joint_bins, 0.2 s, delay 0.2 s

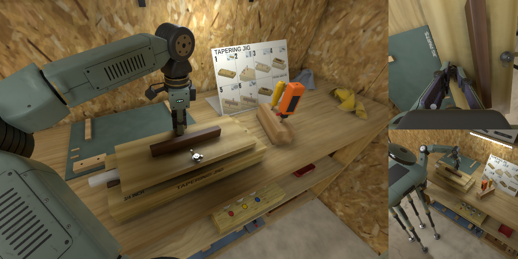R joints -37 114 73 107 62 98 -152, 622 -166 132, 0 0 -100, -97 24 0, 15. Torso joints 618. Base. Camera 232 -36 476, 69 -32 -66, -42 -91 0

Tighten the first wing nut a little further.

129 121 123 129 132 133 206 0 127 128 128 128
